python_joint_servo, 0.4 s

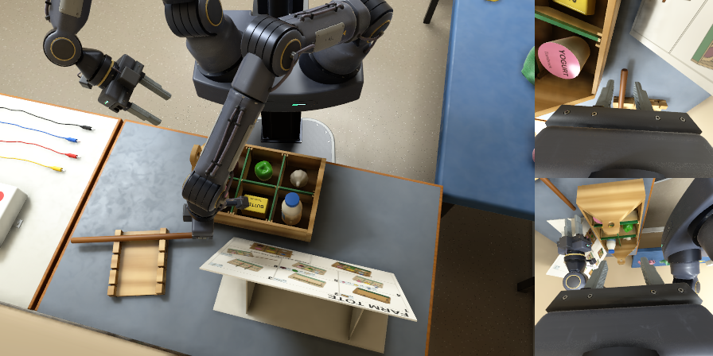R joints 14 0 -20 119 26 71 55, 317 -256 1107, 13 69 -71, -98 18 0, 60. L joints -46 79 -25 60 21 50 120, 519 -174 885, 2 -18 -98, 100 9 0, 35. Torso joints 590. Base. Camera 860 35 1892, -43 -5 -90, -5 100 -3
right.servo_j([0.238, -0.004, -0.353, 2.073, 0.447, 1.239, 0.952])
right.gripper.move(0.060)
left.servo_j([-0.798, 1.383, -0.433, 1.040, 0.369, 0.873, 2.086])
left.gripper.move(0.035)
torso.move(0.590)
base.move(0.000, 0.000, 0.000)

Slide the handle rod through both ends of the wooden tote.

left.servo_j([-0.794, 1.392, -0.433, 1.033, 0.369, 0.875, 2.087])
